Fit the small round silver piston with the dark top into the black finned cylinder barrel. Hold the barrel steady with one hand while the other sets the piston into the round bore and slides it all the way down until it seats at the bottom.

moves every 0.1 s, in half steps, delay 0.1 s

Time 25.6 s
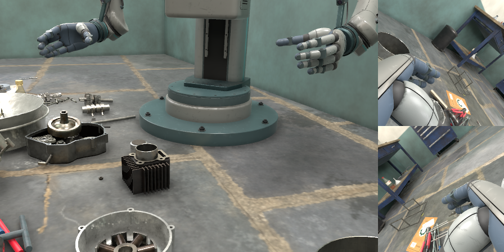C518 R422518470511522403401504490093t515490622i521603619m504605623r487605619l472601598e442425524 L552513426401514495495496600093t515510622i521397619m504395623r487394619l472398598e633473523

hold
R500504500 L500504500
R500518500e500518500 L500518500e500518500
R500534500e500534502 L500534500e500536500
R500546500e500546500 L500546500e500546500
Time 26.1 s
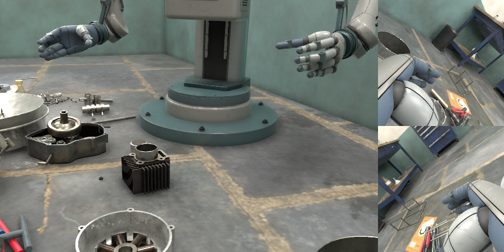C518 R422521470511522403401504490093t515490622i521603619m504605623r487605619l472601598e442427524 L552516426401514495495496600093t515510622i521397619m504395623r487394619l472398598e632474523

R500552500e501552494 L500552500e499546496
R500550500e501550494 L500552500e498546498
R500542500e500542498 L500542500e500542500
R500538500e500538502 L500538500e500538500
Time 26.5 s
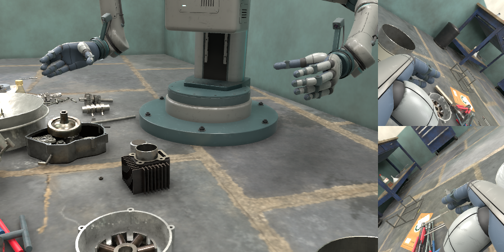C518 R422532470511522403401504490093t515490622i521603619m504605623r487605619l472601598e442438523 L552527426401514495495496600093t515510622i521397619m504395623r487394619l472398598e632484522

R500542500e500542502 L500540500e500540500
R500536500e499536504 L500538500e500542502
R500524500e501524508 L500524500e501534504
hold
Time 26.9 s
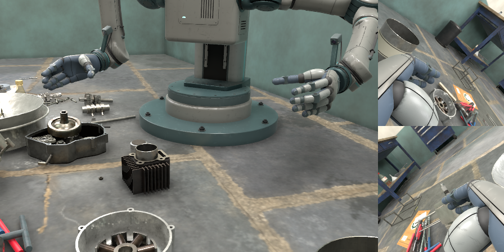C518 R422540470511522403401504490093t515490622i521603619m504605623r487605619l472601598e442447523 L552536426401514495495496600093t515510622i521397619m504395623r487394619l472398598e632493523

hold
L500500500
hold
hold
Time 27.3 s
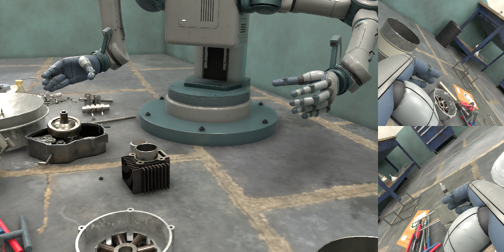C518 R422540470511522403401504490093t515490622i521603619m504605623r487605619l472601598e442448524 L552536426401514495495496600093t515510622i521397619m504395623r487394619l472398598e633495523

hold
Rr500497501
Ri501500500m501500500r500478503l501490505
Ri502500500m502500500r501450493l503466506
Ri502500500r503435467l507442491
Rr503453460l508446473
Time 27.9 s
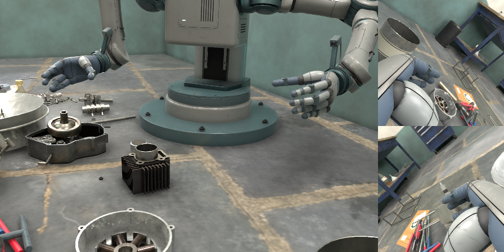C518 R422540470511522403401504490093t515490622i522603619m505605623r488581622l473588604e442448524 L552536426401514495495496600093t515510622i521397619m504395623r487394619l472398598e633495523

Rr502477467l505468472
Rr501495488l504488478
Rr501499497
Rr501499497 Li500499500
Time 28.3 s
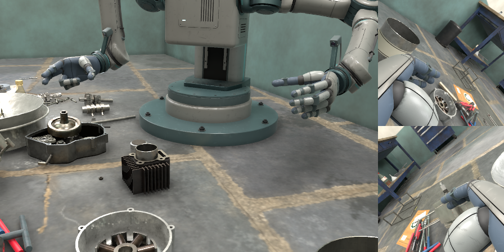C518 R422540470511522403401504490093t515490622i523603619m506605623r491532581l480534577e442448524 L552536426401514495495496600093t515510622i521397619m504395623r487394619l472398598e633495523

Rl501499497 Lt500505499i500493497m500497498r500499500
Rr500499497 Lt498515495i500485492m500490494r500493497l500497498
Lt500522488i500476484m500483489r500485491l498489492
Rl501500500 Lt501521486i500481484m500478484r500481486l497483485
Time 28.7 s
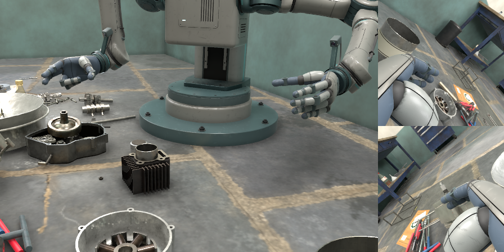C518 R422540470511522403401504490093t515490622i523603619m506605623r491531579l481532571e442448524 L552536426401514495495496600093t514520619i521385614m504388619r487390618l472397597e633495523

Lt500512489i500492491m500485488r500481484l497483483
Lt500505493i500496493m500492492
Li500498497m500496496r500495494
Lr500498497l500497496
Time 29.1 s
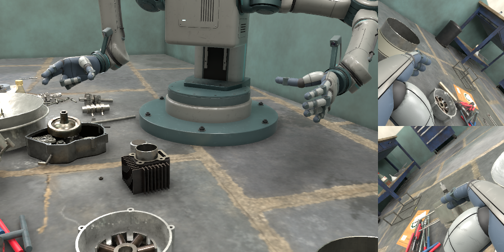C518 R422540470511522403401504490093t515490622i523603619m506605623r491531578l482532570e442448524 L552536426401514495495496600093t515536607i521372601m504371605r487370602l468379581e633495523

R502502502502498500500t500508500i500493502m500492500 L494502499500502500500t500492505i500509508m500508508r500507505l502504505
R511506510506494503500t500512500i500490503m500488500 L478504501497510495500t500490509i500511510m500511510r500511510l502504505
R520512519509490505500t500511500m500489500 L459508502495518491500t500493507i500501500m500501500r500506506l501504506
R527518526515486508500t500504500i500494502m500495500 L443514502493526489500t500489506i500504502m500503500r500505504l501505505
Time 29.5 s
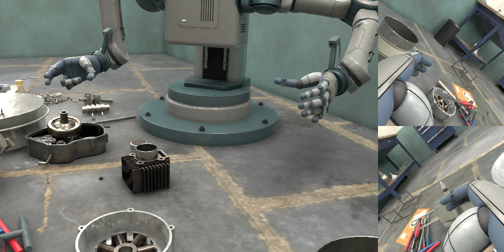C518 R424541471513525404401503487082t515499622i523596621m506596623r491531578l482532570e443448523 L549537426401516500500498600093t515529612i521379607m504377611r487376607l470381583e632494518

R530524528517484508500t500501500i501500500m501500500 L433516501492530487500t500500501i500503503m500503503l501503503
R532526531519482511500t500509500i500497501m500496500r500500498l501500499 L430516498490532486500t500499501i500503503m500504504l501502503
R532528531519482511500t500501500i500499500m500499500r500500499l500500501 L430516498490532486500t500501500i500501501m500501501r500501501
R532528531519482509500t500508500i500494501m500495500r500500498l501500499 L428516498490532484500t500488506i500505502m500503500
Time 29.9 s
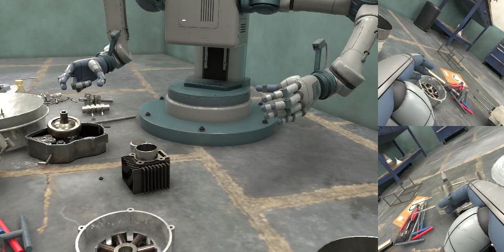C518 R430546477521537409403499477075t515503622i524593622m506593623r491531578l482532570e446448522 L536540427405524518519502598093t515526614i521380608m504378612r487379609l471384587e628491506

R530528528517482508500t500497500i500501500m500501500r499500500l500500501 L428518498492530485500t500499500i500501501m500501501
R530530528517480508500i500501500r499500500 L428520498492530487500t501495502i500503502m500502502
R530532528519482509500r500500501e501508494 L428520498490530486500t501488504i500506503m500504502
R530532528519482511500e488508498 L427522500490532484500t500506497i500499500m500499500
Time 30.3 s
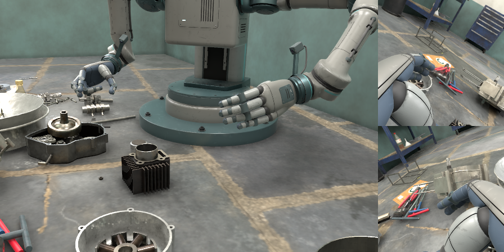C518 R437553484530550419407496463071t515505622i524591623m506591623r491531578l482532570e451450519 L521544427415536538543506590093t515521617i521382610m504380613r487379610l471385587e617486489

R531532527519482511500 L429522500490532484500t499509496m500499500
R529536524519482509500r500500499 L429526500490532484500t499511495
R529536524519482509500 L431528500492530487500
R529536524519480509500e495512495 L433532503492530487500
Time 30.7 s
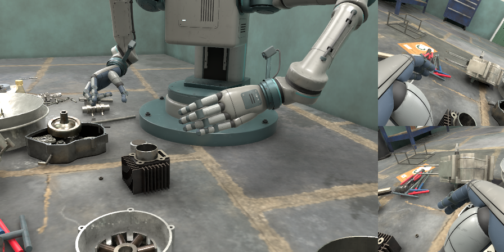C518 R445562491537565433414496449074t515503622i524592622m506592623r491531578l482532571e452453517 L503550428433549556566506574093t515525615i521382610m504380614r487379610l471385587e595483472

R527536522517482508500e482512497 L435534505490530486500
R526538518517482508500e495516495 L436538507490530484500
R526540516519482509500e505516493 L442544510490530484500
R524540516517484508500e495518493 L450546511491526489500
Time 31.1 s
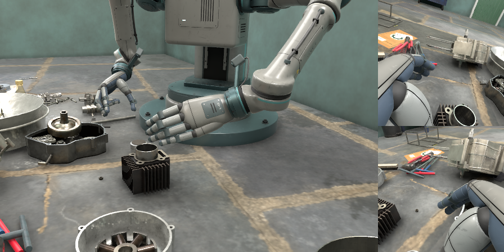C518 R451570496540576448423498437074t515503622i524592622m506592623r491531578l482532571e450456516 L490559430454559566583502556093t515526615i521382610m504380614r487379610l471385587e576486465

R521538511511488508500e480524495 L462546513493520491500
R519536509506494503500e485532492 L473546516
R513528506 L484538514
R506514503 L495520507500500500500
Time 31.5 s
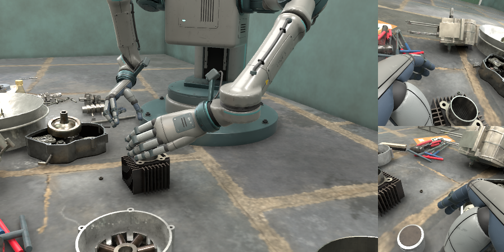C518 R456579499541581457427500431074t515503622i524592622m506592623r491531578l482532571e448462514 L482569433465564568589500546093t515526615i521382610m504380614r487379610l471385587e566492464

R502506500
hold
hold
R509516479t500501500i500499500 L489526507t500497501i500501501r500503502l501503503
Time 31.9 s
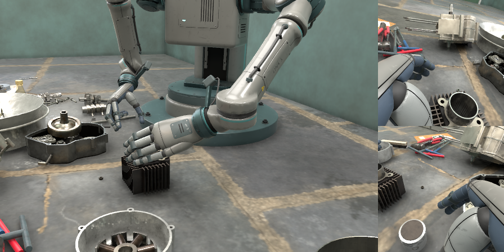C518 R456580499540581457427500431074t515503622i524592622m506592623r491531578l482532571e448463514 L482570434465564568589500546093t515526615i521382610m504380614r487379610l471385587e566492464

R520534458t500509500i500496501m500496500r500500498l501500499 L478554515t500493503i500504502m500502501
R527552451t500504500r500500499l501500500 L472572526t500497501i500503502m500503502
R530556456t500509500i500494501m500495500r500500499l501500499 L476568529t500494503i500504502m500503501
R525548469t500499500i500499500m500499500r500500501l500500501 L482556526t500501499i500500501m500501501
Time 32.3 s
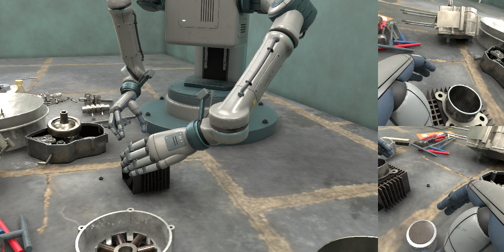C518 R460587492541581457427500431066t515508622i524589623m506589623r491531578l482532570e449469512 L478580437465564568589500546093t515521617i521384611m504382615r488382612l472388590e561499465

R517532480t500506499i500497500m500496499r500499499l501500500e495528495 L489536519t500496501i500503501m500501500
R510514489t500496500i500504500m501500500r499500500l500501501e488514500 L495518509498500500500t500503498i500499499m500499500
R502504498i500502500m500501500r500500499
Rr500501500
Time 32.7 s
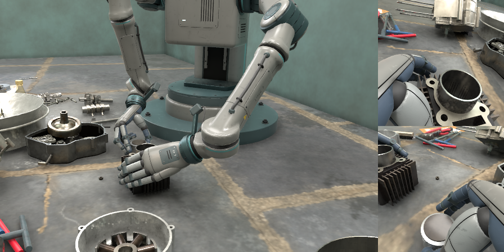C518 R464594487540581457427500431059t515512622i524586623m506586623r491531578l482532570e448476511 L475588441465564568589500546093t517522616i521387613m504383615r488382612l472388590e558505467

Rt500504500i500496500m500495500 Li500503503m500505503r500504503l500504504
Rt500506500i500497500m500495500
Ri500497500m500495500r500499500 Li500505503m500505503r500505503l500504504
Ri500496500m500495500 Li500507504m500504503r500506503l500504503
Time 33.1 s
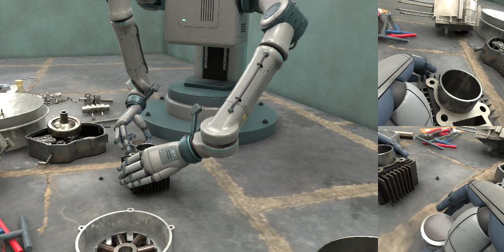C518 R464595487540581457427500431058t515511622i524585623m506584623r491532578l482533570e448476511 L475588441466565568589499546093t517523616i521387614m504386618r488385614l472391593e558504467

Ri500496500m500495500 Li500507504m500504503r500505503l500509506
Rt500501500m500495500r500500499 Lm500504503
Rt500503500i500497500m500495500 Li500501500m500505503r500503502
Ri500496500m500495500 Lm500506502r500505502l500503502
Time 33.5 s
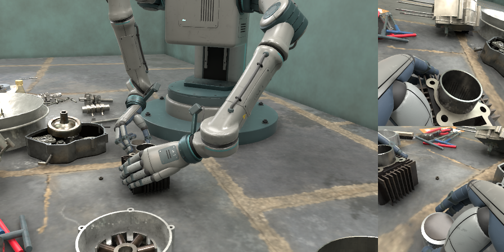C518 R463594487540581457427500431051t515513622i524581623m506577623r491531578l482533570e448476511 L475588440465565568589500546093t517523616i521391617m504392622r488391617l472400599e558504467

Rt500499500m500498500 Lm500506501r500501500l500503502
Ri500496500m500500499 Lm500505500r500499500l500504502
Ri500495500 Lm500504500l500499500
Ri500494500 Lm500505500
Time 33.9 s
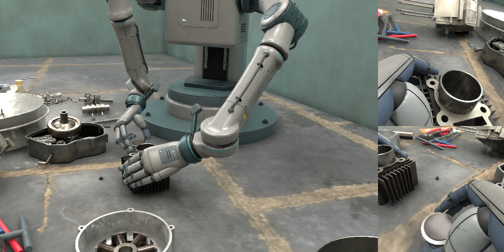C518 R463594487540581457427500431049t515513623i524577623m506576623r491531578l482533570e448476511 L475588440465565568589500546093t517523616i521391617m504398623r487391618l472402600e558504467

Ri500494500 Lt498499500i500503501m500499500r500503501l501500500
Rt500507499i500497499m500499500 Lt498490504i500510504m500502501r500507503
Rt501518497i499493499m500494499r500499496l501499498 Lt499480507i499515505m500506501r500507503l500501500
Rt502528494i499488498m500489498l502499496 Lt499474507i499517505m500509501r500507502l499502501
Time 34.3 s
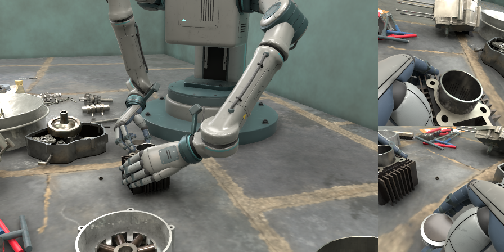C518 R463594487540581457427500431045t515514622i524572623m506576622r491531578l482533570e448476511 L475588440465565567589500546093t517519618i522393618m504400623r487391618l472401600e558504467

Rt502529492i498486497m499487496r500499496 Li499517504m500509500r501509503l499500500
Rt502529492i498485497m499486496r500499496l502500496 Lt498481503l500495497
Rm499485496r500499496l501499496 Lt497482503i499517504m500509500l500495498
Rr500499496l501499496 Lt495482502
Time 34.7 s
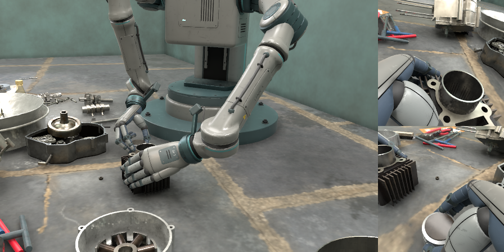C518 R463594487540581457427500431042t515516622i523571623m506575622r491530574l483532566e448476511 L475588440465565568589500546093t519513621i522396619m504401623r487395619l472401600e558505467

Rm500486496r500499496l501499496
R500498500i499485497r500499496l501500496
R500478498502500500500r500499496 L500504500t493483502l500502501
R501454492502500498500r500499496l500500498 L502502498500500500500
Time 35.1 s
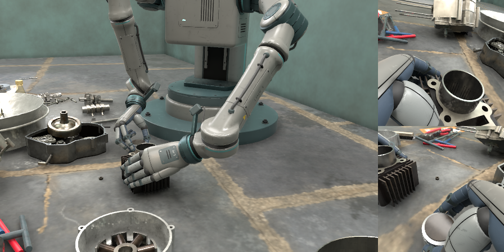C518 R464594487540581457427500431042t515516622i524571623m506574622r492529569l484531560e448474511 L475588441465565568589501545093t520513621i522396619m504401623r488395619l472398598e558505467

R503430480503500496500r500500496l500500498 Lt491483502m500510501l500501500
R509416465503500496500 Ll500498499
R513418447503500496500
R515430433505498497500r500500497 L502502498t490484502l500498499
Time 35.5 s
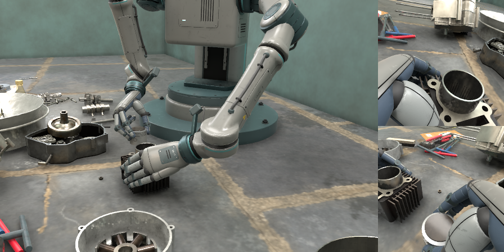C518 R464580482542581458427502432042t515516622i524571623m506574622r492528566l483531557e447460515 L475588441465565568589501545093t519513621i522396619m504401623r488395619l472399598e558505467

R517442422505498497500 Lr501505502l500501500
R520454414503500496500
R523472410503500496500 Lt489484502
R523484408503500496500 Lt489485502r502508503l500498499
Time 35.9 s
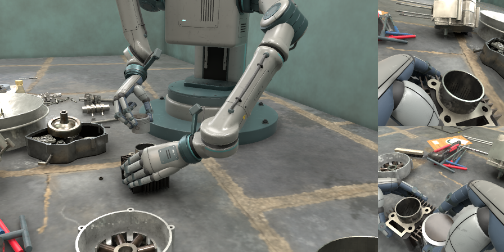C518 R468567466544581461427506432042t515516622i524571623m506574622r492528565l483531557e448448521 L475588441465565568589501546093t519514621i522396619m504402624r487393619l472398598e558505467

R522494414503500496500
R518504428503500496500
R513510447 Lt489485501i499514503m501509500r502511503
R509512467
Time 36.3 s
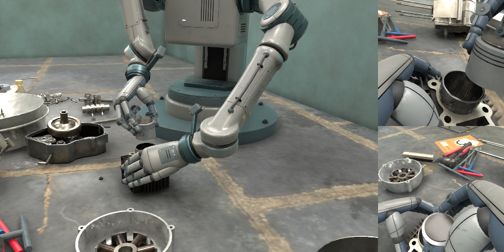C518 R473566446546580463428510432042t515516622i524571623m506574622r492528565l483531556e453452517 L475588441465565568589501546093t518514621i522397619m504402624r488392618l472396597e558505467

R502508484500500500500
R501502496 Li499515504m501510501r501505502l500501500
hold
hold
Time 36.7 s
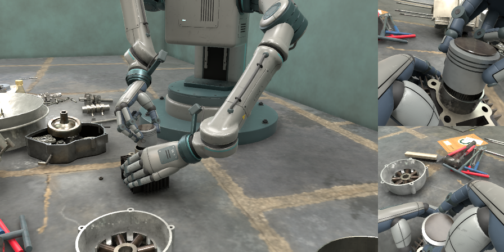C518 R474568443547580463428510431042t515516622i524571623m506574622r492528565l483531556e454453517 L475588441465565568589500546093t518514621i522396619m505401623r488395620l472397597e558505467

R497504504504500499500
R495506507508500497500 Li498517504r501510503
R495508503
R500508502
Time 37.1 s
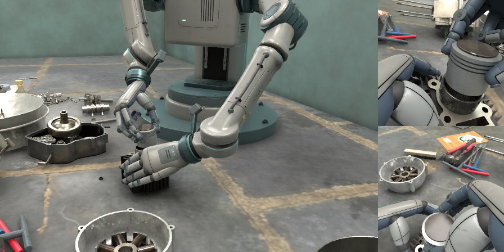C518 R474568444547581465428513432042t515516622i524571623m506574622r492528565l483531556e453453517 L475588441465565568589500546093t518514621i523395619m505402624r488393619l472397597e558505467

R500510500
R500508500 Lt491486501r501506502
R497504495500500502500
R493502493497500504500
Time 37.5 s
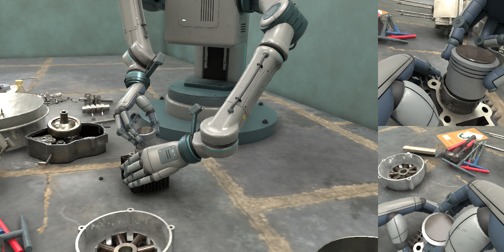C518 R474570444547581466428513432042t515516622i524571623m506574622r492528565l483531556e453455516 L475588441465565568589500546093t518514621i523396619m505402624r488395619l472397597e558505467

R495504495493500507500
R498504502488500512500t502531491m500489497
R501504504486502514500e515512492
R501506504488502512500
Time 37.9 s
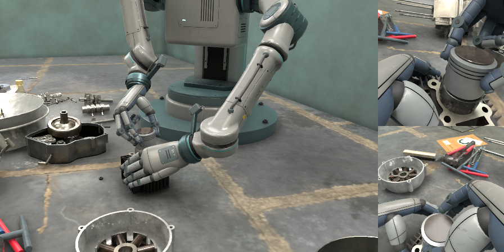C518 R473570444542582461428505431042t516514622i524570623m506572622r492528565l483531556e456456515 L475588440465565568589500546093t518514621i523396619m505402624r488394619l472397597e558505467

R502508502
R504510503502500498500
R504512503505500497500
R504516503505500497500
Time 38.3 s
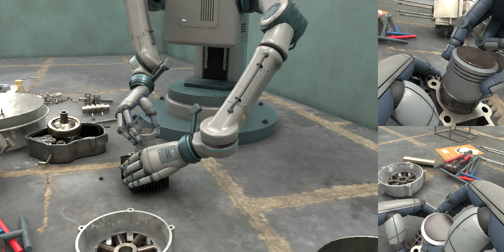C518 R473571444540582458427500432042t517515622i524571623m506573622r492528565l483531556e456456515 L475588440465565568589500546093t518514621i523396619m505402624r488394619l472397597e558505467

R504516503t499530491 Lt492486501i498517504m500511500r502508502
hold
hold
R500508502
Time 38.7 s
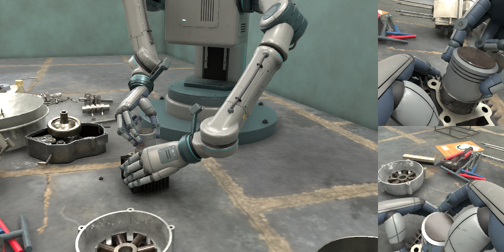C518 R473571444541582459427502432042t517515622i524570623m506573622r492528565l483531556e455457515 L475588440465565568589500546093t518514621i522396619m505402624r488396620l472397597e558505467

R495500503
R495498503
R495498503
R495500503
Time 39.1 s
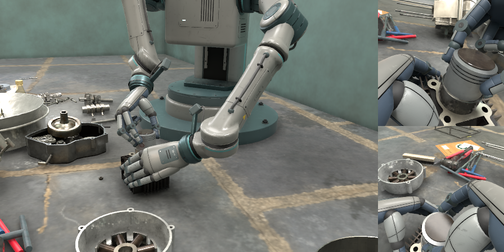C518 R473571444541582460427503432042t516516622i524571623m506574622r492528565l483531556e455456515 L475588440465565568589500546093t518514621i522396619m504402624r489397620l472397597e558505467

R496502501t499530491i497485497m500487496
R498506502 Lt493486501i498518504r501505501
R498508502
R498512500
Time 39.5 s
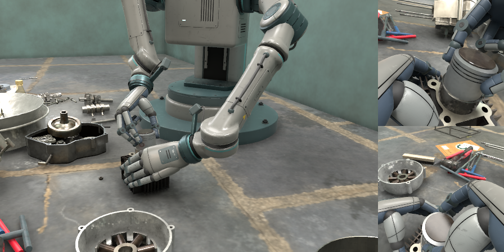C518 R473571444541582459427503432042t516516622i524571623m506574622r492528565l483531556e455457515 L475588440465565568589500546093t518514621i522396619m504402624r489397620l472397597e558505467

R500516500
hold
R497512504
hold
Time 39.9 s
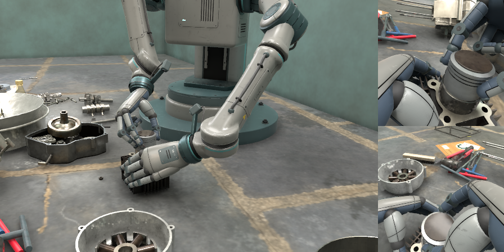C518 R474572444541582459427503432042t517515622i524571623m506574622r492528565l483531556e455458514 L475588440465565568589501546093t518514621i522396619m504402624r489398620l472397597e558505467

Rt497530492
Re488506500
Re459516502
R498508502e432528507
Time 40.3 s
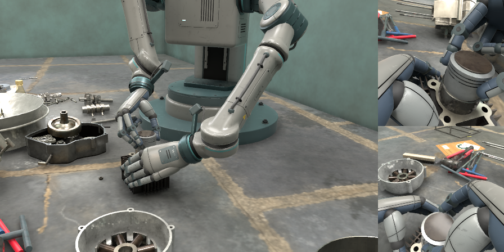C518 R474572444541582459427503432042t517515622i524571623m506573622r492528565l483531556e455458514 L475588440465565568589501546093t518514621i522396619m504402624r489398620l472397597e558505467

Re422536511
R498506502e421544515 Li499518504r500504501
Re423548519
Re428552522
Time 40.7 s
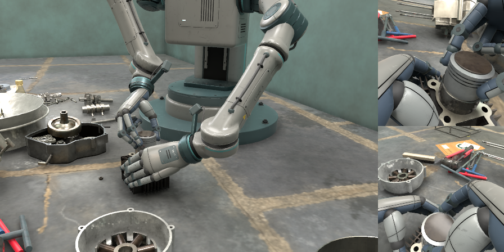C518 R474573444541582460427503432042t516515622i523570623m506573622r492528565l483531556e439464517 L475588440465565568589501546093t518513621i522396619m504402624r489398620l472397597e558505467

R498504502e434558525
Rt497527492i499487497m500489497e437560530
R496502501t499513498i499494499m500495499r500500499e458542522
R496498501t500499500i500501500m500501500r500500501e478518513
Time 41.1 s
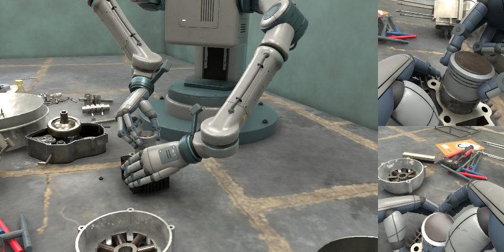C518 R474573444541582460427503432042t515515622i523570623m506574622r492528565l483531556e426476522 L475588440465565568589501546093t518513621i522396619m504402624r488399620l472397597e558505467

R496494501t500497500i500503500m500503500r499500500e491500507
R498492500t500496500i500505500m500504500r500500499
R498482498499498504500t500490499i500516500m500512500r500500503l500500504
R497466495501498508500t500480498i500524498m500523501l500500508
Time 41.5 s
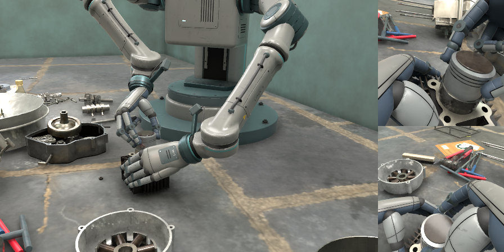C518 R473572444541582460427503432049t516511623i524574623m506576622r492528565l483531557e423477523 L475588440465565568589501546093t518513621i522396619m504402624r488399620l472397597e558505467

R497460492506496517500t499480499i500526496m500525501r499502509l500500506
R498466488509494525500t499487500l499502509
R494472483510494530500t500496500r500501503
R491476481512494532500r500501503l500501505
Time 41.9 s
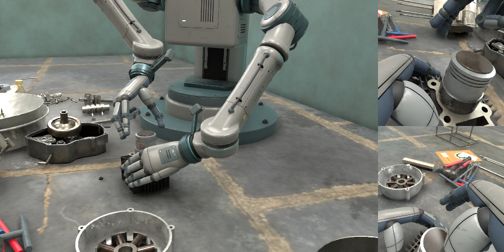C518 R472564442531588464429496430093t515490622i524602620m506602623r491530573l482531564e428468522 L475588440465565568589501546093t518513621i522396619m504402624r488399620l472397597e558505467

R489478476512494532500t500501500r500501503l500501503
R487484474510494532500
R487492474510494532500l500501502
R487500474510496530500
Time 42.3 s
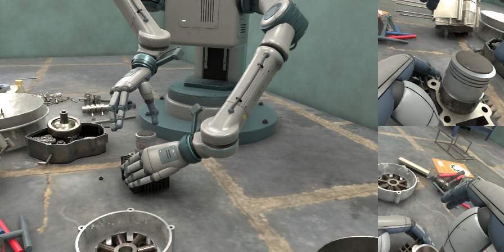C518 R469560438511596473434486426093t515490622i524604619m506604623r492531577l482532570e438461519 L475588440465565568589501546093t518513621i522396619m504402624r488399620l472397597e558505467

R489510478507496521500
R492518485504498513500
R495522491501500506500
R499524496
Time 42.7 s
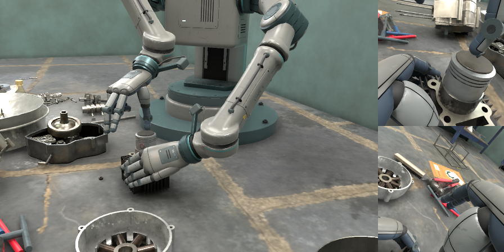C518 R466561433495597478439480423093t515490622i524604619m506604623r491531578l481533570e446462515 L475588440465565568589500546093t518513621i522396619m504402624r488399620l472397597e558505467

R498526500
R500532502 Lt494486501i499519504r499503501
R500534502
R501540504500498502500
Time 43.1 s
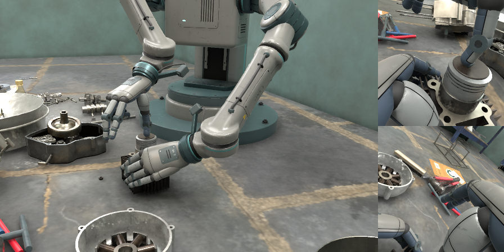C518 R466565432495598479439480423093t515490622i524604619m506604623r491531578l481533570e447465514 L475588440465565568589501546093t518513621i522396619m504402624r488398620l472397597e558505467

R501544504
R501544504t499501501
R499534504t498501501
hold
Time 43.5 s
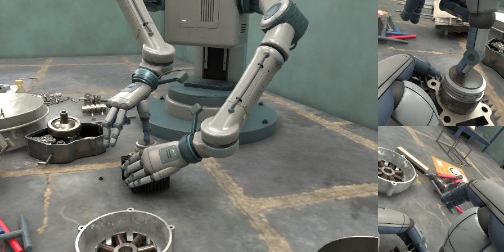C518 R466569432496598479440481423093t515489621i524604619m506604623r491531578l481533570e447467513 L475588440465565568589501546093t518513621i522396619m504402624r487398620l472397597e558505467

R501534508
hold
Rt499505501i500498501m500498500 Lt494484502i499519504r501504501
R501518506t500514500i500489503m500489499 Lt494472502i499526504m501516500r501506501
